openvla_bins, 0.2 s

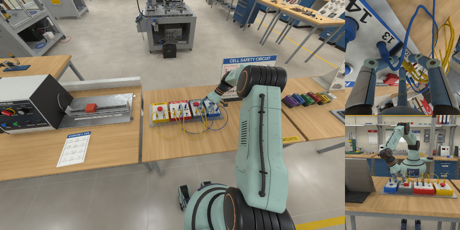R 226 -37 826, -45 70 56, -76 3 -65, 27, tips 0 -19 145, 20 12 147, -20 11 147. Base. Camera 716, 0 -58 -81

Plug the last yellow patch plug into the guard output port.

126 128 126 141 145 114 60 128 127 128 128 128 128 128 128 128 128 128 128
